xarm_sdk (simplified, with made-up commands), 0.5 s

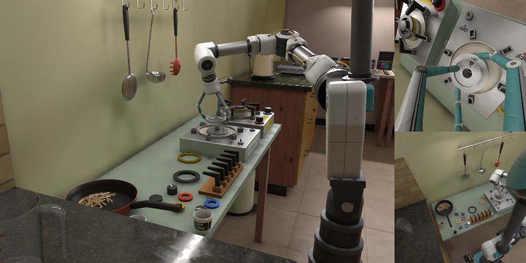R 524 -470 931, -9 -46 -88, 11 88 -47, 69, tips 0 -9 195, 53 22 199, -53 22 200. Camera 142 1017 1357, 29 -90 -31, -95 -31 1
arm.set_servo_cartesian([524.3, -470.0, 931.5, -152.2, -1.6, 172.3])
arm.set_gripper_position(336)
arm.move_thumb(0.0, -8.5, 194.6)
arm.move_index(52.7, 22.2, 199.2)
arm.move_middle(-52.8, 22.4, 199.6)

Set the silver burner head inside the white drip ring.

arm.set_servo_cartesian([516.1, -474.0, 924.0, -150.2, 0.2, 166.9])
arm.set_gripper_position(264)
arm.move_thumb(0.0, -9.1, 194.2)
arm.move_index(29.0, 16.6, 197.5)
arm.move_middle(-30.6, 17.7, 198.0)
